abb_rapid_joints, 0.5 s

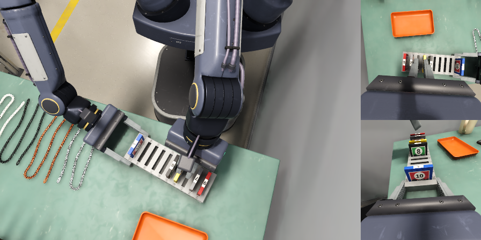R joints 27 48 9 98 59 46 40, 537 -147 819, 33 83 -45, 93 -37 0, 77. L joints 120 -64 115 84 54 45 144, 593 -7 909, 41 -16 -90, -37 -93 0, 13. Torso joints 449. Camera 686 -1 1501, -33 -5 -94, -13 99 -1
T_ROB_R: MoveAbsJ [26.5,48.0,8.7,97.8,59.0,45.7,39.9], vmax, fine, tool0;
T_ROB_R: g_MoveTo 77.1;
T_ROB_L: MoveAbsJ [120.0,-64.0,115.0,83.6,54.4,45.2,144.4], vmax, fine, tool0;
T_ROB_L: g_MoveTo 12.7;
Set_torso [448.8];

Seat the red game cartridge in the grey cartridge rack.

T_ROB_R: MoveAbsJ [26.6,48.0,8.8,97.8,59.0,45.7,39.9], vmax, fine, tool0;
T_ROB_R: g_MoveTo 67.1;
T_ROB_L: MoveAbsJ [127.5,-63.6,117.6,84.4,57.5,42.4,135.5], vmax, fine, tool0;
